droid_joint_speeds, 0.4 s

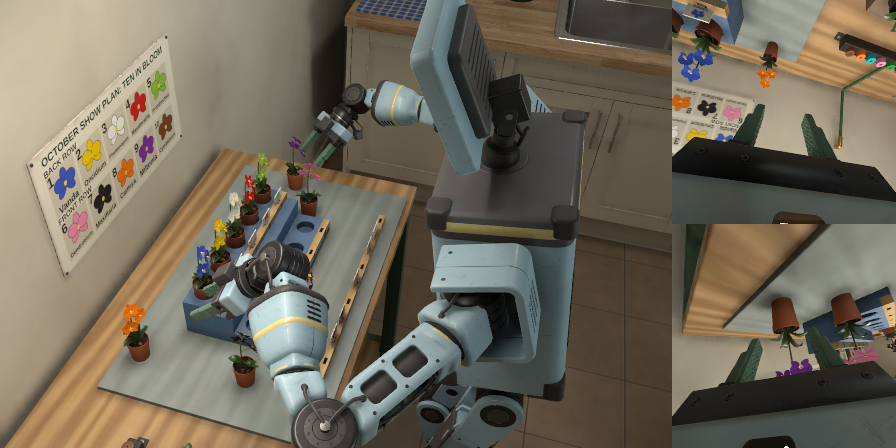R joints 51 56 -39 52 116 -66 -83, 545 -491 919, 47 61 -64, -80 61 -1, 65. L joints 81 63 -65 129 44 -82 66, 496 288 1132, 75 4 -66, -6 100 0, 53. Torso joints 508. Base. Camera 23 1073 2124, 20 -72 -66, -96 -29 2

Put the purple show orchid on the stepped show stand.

[0.02, -0.12, -0.02, -0.07, -0.06, 0.06, -0.01, 0.41, 0.00, 0.00, 0.00, 0.00, 0.00, 0.00, 0.00, 0.52, 0.000, 0.000, 0.000, 0.000]
